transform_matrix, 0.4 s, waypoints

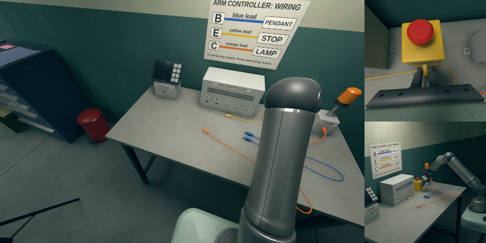R 686 -168 70, 51 -1 -86, -3 -100 0, 15. Base. Camera 8 176 630, 64 22 -74, 32 -95 0
matrix: 0.861 -0.027 0.507 0.686 -0.024 -1.000 -0.013 -0.168 0.508 -0.001 -0.862 0.070; gripper: 0.015
base: 0.000 0.000 0.000

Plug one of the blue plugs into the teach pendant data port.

matrix: 0.862 -0.028 0.506 0.681 -0.024 -1.000 -0.014 -0.168 0.506 0.000 -0.863 0.076; gripper: 0.030
